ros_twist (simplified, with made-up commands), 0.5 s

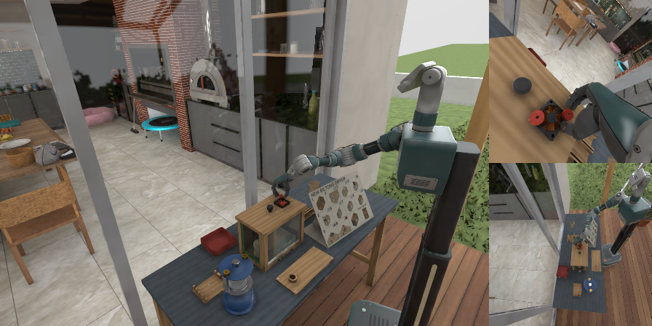R 606 39 1027, 0 0 -100, 99 -12 0, 31, tips 15 24 124, 24 70 125, 7 70 125, -10 40 64, -22 39 59. Base. Camera 178 1203 1803, 43 -79 -43, -89 -46 -5

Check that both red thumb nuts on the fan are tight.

twist: {linear: {x: -0.016, y: -0.002, z: 0.090}, angular: {x: 0.00, y: 0.00, z: 0.00}}
gripper: {position: 0.048}
thumb: {thumb_x: 0.001, thumb_y: -0.016, thumb_z: 0.000}
index: {index_x: 0.000, index_y: 0.014, index_z: 0.000}
middle: {middle_x: 0.000, middle_y: 0.015, middle_z: 0.000}
ring: {ring_x: 0.000, ring_y: 0.000, ring_z: 0.003}
little: {little_x: 0.000, little_y: 0.000, little_z: 0.000}
cmd_vel: {linear: {x: 0.000, y: 0.000}, angular: {z: 0.000}}
